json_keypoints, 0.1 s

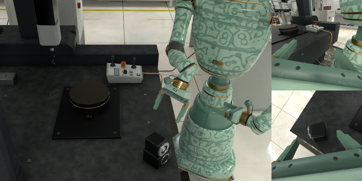R 632 -67 258, 54 -14 -83, -24 -97 1, 110. L 316 92 143, -27 -96 -7, -92 28 -27, 110. Camera 1576 292 1093, -71 -39 -58, -49 87 3
{"right": {"points": [567.3, -50.7, 357.3, 647.5, -4.3, 257.1, 616.4, -130.5, 258.1]}, "left": {"points": [348.3, 207.5, 151.3, 256.2, 110.2, 125.2, 376.0, 74.2, 160.4]}}

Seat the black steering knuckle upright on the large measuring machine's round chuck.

{"right": {"points": [567.2, -51.6, 336.7, 647.5, -5.1, 236.6, 616.3, -131.3, 237.5]}, "left": {"points": [348.7, 207.6, 130.8, 256.5, 110.3, 104.8, 376.4, 74.3, 140.0]}}
